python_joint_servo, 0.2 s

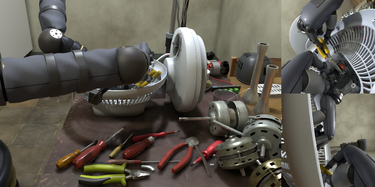R joints 64 13 -56 43 122 -57 -124, 707 19 112, 54 53 -65, -42 84 35, 0, tips 14 36 125, 16 56 126, 6 45 64, -10 43 57, -21 42 52. L joints 91 18 -123 97 -161 68 -67, 627 51 50, 39 5 -92, -92 1 -39, 0, tips 14 -40 122, 23 -48 125, 6 -57 125, -10 -41 60, -22 -40 54. Torso joints 350. Camera 666 -646 396, 3 89 -45, 100 -2 2
right.servo_j([1.122, 0.219, -0.983, 0.759, 2.131, -0.999, -2.164])
right.gripper.move(0.000)
right.move_thumb(0.014, 0.036, 0.125)
right.move_index(0.016, 0.056, 0.126)
right.move_middle(0.006, 0.045, 0.064)
right.move_ring(-0.010, 0.043, 0.057)
right.move_little(-0.021, 0.042, 0.052)
left.servo_j([1.585, 0.315, -2.143, 1.691, -2.808, 1.190, -1.177])
left.gripper.move(0.000)
left.move_thumb(0.014, -0.040, 0.122)
left.move_index(0.023, -0.048, 0.125)
left.move_middle(0.006, -0.057, 0.125)
left.move_ring(-0.010, -0.041, 0.060)
left.move_little(-0.022, -0.040, 0.054)
torso.move(0.350)

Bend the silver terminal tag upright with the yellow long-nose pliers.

right.servo_j([1.126, 0.211, -0.982, 0.740, 2.133, -1.006, -2.173])
right.move_thumb(0.014, 0.040, 0.124)
right.move_index(0.017, 0.052, 0.125)
left.servo_j([1.566, 0.311, -2.151, 1.670, -2.804, 1.171, -1.177])
left.move_thumb(0.016, -0.041, 0.122)
left.move_index(0.022, -0.046, 0.124)
left.move_middle(0.006, -0.051, 0.124)
left.move_little(-0.021, -0.040, 0.054)
